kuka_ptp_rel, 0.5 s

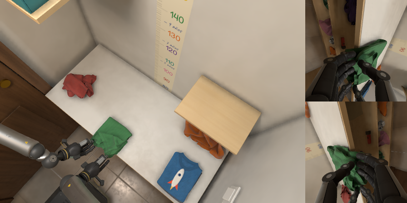R joints 85 6 -128 104 -56 -61 12, 544 -19 26, 73 4 -68, -68 10 -73, 4, tips 0 -13 145, 23 9 146, 0 9 146, -23 10 146. L joints 75 40 -124 114 0 -56 -64, 553 103 28, 72 -19 -67, 68 0 73, 4, tips 0 13 145, 23 -10 146, 0 -9 146, -23 -10 147. Torso joints 745. Base. Camera 636 -278 1176, 28 21 -94, 62 -78 1

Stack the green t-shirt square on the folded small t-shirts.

R: PTP_REL {A1 -1.49, A2 0.44, A3 1.46, A4 2.04, A5 -3.84, A6 -3.34, A7 3.22}
R: GRIP(16.1)
R: SET_thumb({thumb_x 0.0, thumb_y -5.9, thumb_z -0.3})
R: SET_index({index_x 0.0, index_y 8.3, index_z 0.0})
R: SET_middle({middle_x 0.0, middle_y 8.5, middle_z 0.3})
R: SET_ring({ring_x 0.0, ring_y 7.6, ring_z 0.0})
L: PTP_REL {A1 0.57, A2 0.50, A3 -3.10, A4 2.38, A5 6.31, A6 -1.68, A7 -3.63}
L: GRIP(17.9)
L: SET_thumb({thumb_x 0.0, thumb_y 5.1, thumb_z 0.1})
L: SET_index({index_x 0.0, index_y -7.4, index_z 0.2})
L: SET_middle({middle_x 0.0, middle_y -9.5, middle_z 0.7})
L: SET_ring({ring_x 0.0, ring_y -8.0, ring_z 0.1})
